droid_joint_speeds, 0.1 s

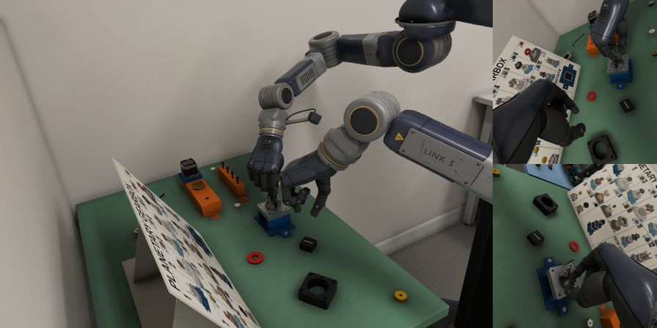R joints 75 81 -102 99 95 -45 -27, 470 -265 82, 2 1 -100, 71 71 2, 2, tips 15 34 124, 16 57 126, 7 44 68, -10 42 59, -22 40 54. L joints 16 72 -70 87 64 -71 10, 509 -60 171, 0 0 -100, -58 82 0, 8, tips 15 -30 124, 15 -64 125, 6 -43 74, -10 -40 65, -22 -39 60. Torso joints 558. Base. Camera 846 462 607, -35 -81 -47, -90 44 -9

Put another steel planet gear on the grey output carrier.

[-0.01, -0.03, -0.02, -0.02, -0.02, 0.02, -0.01, 1.00, 0.000, 0.000, 0.000, 0.000, 0.000, 0.000, 0.000, 0.000, 0.000, 0.000, 0.000, 0.000, 0.000, 0.000, 0.000, 0.00, 0.00, 0.00, 0.00, 0.00, 0.00, 0.00, 0.91, 0.000, 0.000, 0.000, 0.000, 0.000, 0.000, 0.000, 0.000, 0.000, 0.000, 0.000, 0.000, 0.000, 0.000, 0.000, 0.000, 0.000, 0.000, 0.00]
